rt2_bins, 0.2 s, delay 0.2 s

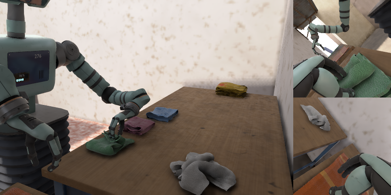R 517 -319 946, 0 0 -100, 99 17 0, 32, tips 13 17 105, 18 62 106, 3 61 105. L 440 85 835, -4 -42 -91, 7 91 -42, 31, tips 13 -18 105, 17 -61 105, 4 -61 105. Base. Camera 912 -646 1214, -41 88 -25, 91 42 1

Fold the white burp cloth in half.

0 128 128 128 128 128 128 153 128 128 128 128 128 128 128 128 128 128 130 129 132 127 128 153 128 128 128 128 128 128 128 128 128 128 128 128
